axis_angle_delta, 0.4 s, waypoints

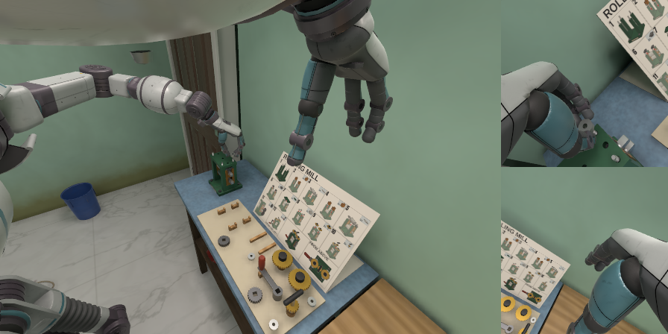R 578 -381 566, 0 0 -100, 100 0 0, 119, tips 21 -14 152, 30 130 154, 6 130 155. L 725 217 211, 1 -1 -100, -93 37 -1, 17, tips 21 -39 153, 33 -77 155, 8 -75 154. Camera 311 -566 721, 46 70 -56, 83 -55 -1

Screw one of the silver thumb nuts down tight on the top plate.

right position: 0.0 0.0 0.0; thumb: 0.0 0.0 0.0
left position: 0.1 0.0 -0.5; gripper: 0.2; thumb: 0.1 -0.8 -0.2; index: -0.1 0.3 -0.1; middle: 0.0 0.4 -0.2
